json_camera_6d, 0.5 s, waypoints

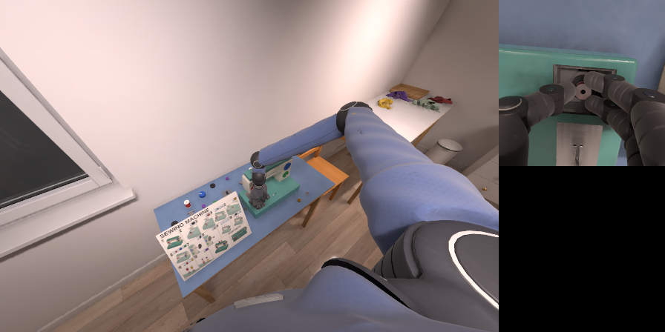R 64 242 1065, 5 73 68, -81 43 -40, 9, tips 0 -19 177, 15 12 179, -15 15 178. Base. Head -20 45. Camera 1746, 0 -70 -71
{"arm": {"position": [0.064, 0.242, 1.065], "rotation": [0.589, 0.530, -0.610, -0.806, 0.434, -0.402], "gripper": 0.009, "thumb": [0.000, -0.019, 0.177], "index": [0.015, 0.012, 0.179], "middle": [-0.015, 0.015, 0.178]}, "base": [0.000, 0.000, 0.000], "head": [-0.349, 0.784]}

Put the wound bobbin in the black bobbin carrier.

{"arm": {"position": [0.062, 0.219, 1.044], "rotation": [0.589, 0.528, -0.612, -0.806, 0.436, -0.399], "gripper": 0.015, "thumb": [0.000, -0.020, 0.177], "index": [0.015, 0.019, 0.179], "middle": [-0.015, 0.018, 0.178]}, "base": [0.000, 0.000, 0.000], "head": [-0.349, 0.784]}
